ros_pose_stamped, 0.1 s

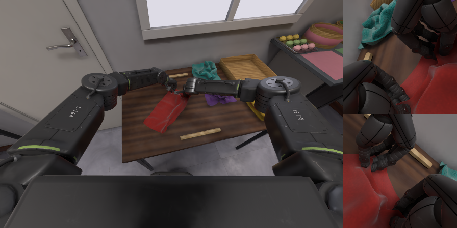R 613 -86 774, 0 0 -100, 100 3 0, 0, tips 13 37 102, 17 47 105, 4 46 104, -10 42 102, -23 43 92. L 655 -6 774, 0 0 -100, -70 71 0, 0, tips 13 -34 103, 17 -46 105, 4 -46 105, -10 -41 103, -23 -42 92. Base. Head 0 58. Camera 124 0 1337, 53 0 -85, 0 -100 0
right_pose: {position: {x: 0.6131, y: -0.0864, z: 0.7743}, orientation: {x: 0.696, y: 0.718, z: 0.000, w: 0.003}}
right_gripper: {position: 0.0000}
right_thumb: {thumb_x: 0.0132, thumb_y: 0.0365, thumb_z: 0.1023}
right_index: {index_x: 0.0174, index_y: 0.0467, index_z: 0.1051}
right_middle: {middle_x: 0.0041, middle_y: 0.0461, middle_z: 0.1043}
right_ring: {ring_x: -0.0102, ring_y: 0.0417, ring_z: 0.1024}
right_little: {little_x: -0.0234, little_y: 0.0434, little_z: 0.0921}
left_pose: {position: {x: 0.6553, y: -0.0064, z: 0.7738}, orientation: {x: -0.381, y: 0.925, z: -0.002, w: 0.002}}
left_gripper: {position: 0.0000}
left_thumb: {thumb_x: 0.0126, thumb_y: -0.0344, thumb_z: 0.1028}
left_index: {index_x: 0.0173, index_y: -0.0460, index_z: 0.1050}
left_middle: {middle_x: 0.0037, middle_y: -0.0458, middle_z: 0.1050}
left_ring: {ring_x: -0.0102, ring_y: -0.0410, ring_z: 0.1026}
left_little: {little_x: -0.0230, little_y: -0.0424, little_z: 0.0919}
base: {forward: 0.0000, left: 0.0000, turn_left: 0.000}
head: {pan: 0.002, tilt: 1.011}

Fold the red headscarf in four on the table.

right_pose: {position: {x: 0.6116, y: -0.0877, z: 0.7953}, orientation: {x: 0.699, y: 0.715, z: 0.003, w: 0.005}}
right_thumb: {thumb_x: 0.0149, thumb_y: 0.0500, thumb_z: 0.0958}
right_index: {index_x: 0.0168, index_y: 0.0362, index_z: 0.1003}
right_middle: {middle_x: 0.0042, middle_y: 0.0415, middle_z: 0.1021}
right_ring: {ring_x: -0.0102, ring_y: 0.0416, ring_z: 0.1024}
right_little: {little_x: -0.0233, little_y: 0.0434, little_z: 0.0921}
left_pose: {position: {x: 0.6546, y: -0.0028, z: 0.7934}, orientation: {x: -0.381, y: 0.924, z: -0.004, w: 0.005}}
left_thumb: {thumb_x: 0.0148, thumb_y: -0.0498, thumb_z: 0.0958}
left_index: {index_x: 0.0173, index_y: -0.0364, index_z: 0.1014}
left_middle: {middle_x: 0.0039, middle_y: -0.0405, middle_z: 0.1026}
left_ring: {ring_x: -0.0102, ring_y: -0.0406, ring_z: 0.1026}
left_little: {little_x: -0.0230, little_y: -0.0421, little_z: 0.0919}
base: {forward: 0.0001, left: 0.0000, turn_left: -0.001}
head: {pan: 0.003, tilt: 1.010}
